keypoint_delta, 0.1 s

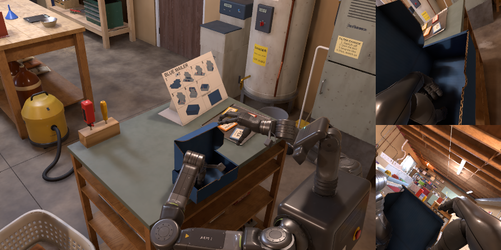R 178 775 1117, -60 73 32, -65 -68 34, 96, tips 15 -12 123, 20 100 126, 4 107 125, -12 107 121, -27 101 104. L 69 997 1062, 0 100 0, -19 0 -98, 24, tips 15 -27 124, 21 -67 125, 4 -66 125, -13 -67 122, -28 -69 109. Base. Camera 1874, 1 55 83, 100 -2 0

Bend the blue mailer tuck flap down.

R526489530537507479520545486t501500500i501506498m500499500r500500500l499503499 L502503499499500500498501491t502499500i500504499m500500500l500500500 B500500500
